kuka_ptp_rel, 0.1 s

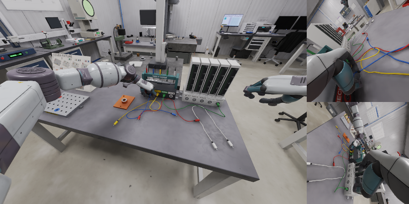R joints 63 71 -18 123 91 -60 -42, 655 -304 263, 53 2 -85, 26 95 18, 9, tips 24 37 133, 26 79 135, 8 54 93. L joints 111 46 -99 73 136 -53 -87, 844 220 24, 19 -15 -97, 0 99 -15, 0, tips 25 -44 133, 28 -71 135, 9 -56 76. Torso joints 440. Base. Camera 217 22 533, 73 20 -65, 26 -96 0

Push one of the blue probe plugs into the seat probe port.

R: GRIP(9.3)
